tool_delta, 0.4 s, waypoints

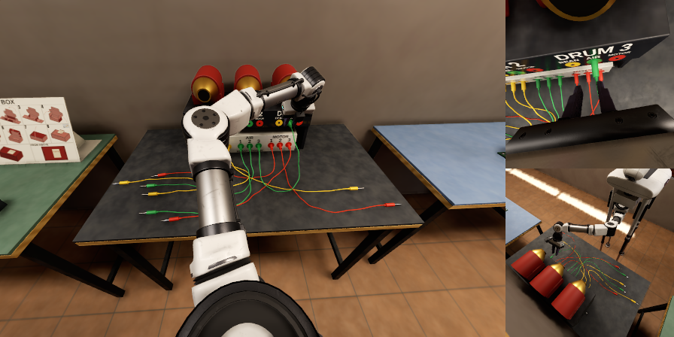R 156 381 671, -7 88 48, 99 0 14, 27. Base. Head -4 44. Camera 1378, 0 69 72, 100 0 0

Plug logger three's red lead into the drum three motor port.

R396377460528500451500 B500500500
